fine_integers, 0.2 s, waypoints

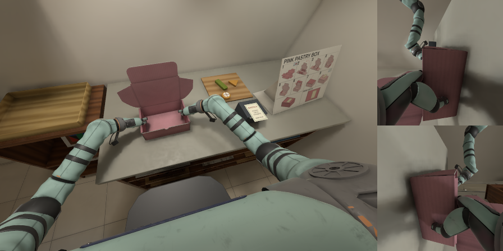R 530 -116 845, 63 14 -76, -11 99 9, 7, tips 13 31 104, 18 50 105, 4 50 105. L 525 115 839, 62 -22 -75, 11 97 -20, 4, tips 12 -31 103, 18 -48 104, 4 -47 105. Base. Head -14 53. Camera 105 -19 1398, 51 -15 -85, -25 -97 2
52972,-11558,84527,-920,24416,1599,679,1300,3080,10354,1808,5010,10516,387,5028,10456,52452,11520,83891,451,24380,-2919,386,1244,-3127,10315,1757,-4808,10380,413,-4737,10469,0,0,0,-2496,9292

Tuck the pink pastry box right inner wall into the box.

52987,-11429,84782,-956,24406,1626,0,1794,6504,8255,1600,2608,9262,382,3881,9904,52454,11505,83681,483,24285,-2951,0,1532,-5847,8830,1735,-4136,10104,420,-2858,9188,-1,2,2,-2490,9291
